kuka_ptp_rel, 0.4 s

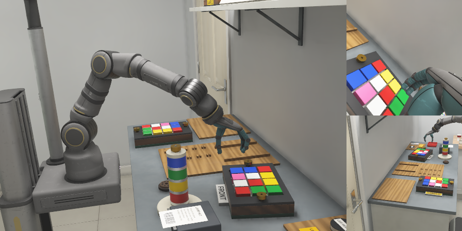R joints 13 24 -26 89 44 44 -56, 524 -236 1081, 1 1 -100, 100 -7 1, 56, tips 12 5 104, 18 74 105, 3 73 105. Torso joints 594. Base. Camera 223 -1204 1493, 13 95 -28, 99 -16 -7

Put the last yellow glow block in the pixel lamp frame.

PTP_REL {A1 0.50, A2 -9.84, A3 -0.75, A4 9.05, A5 -3.01, A6 1.37, A7 -4.06}
GRIP(56.1)
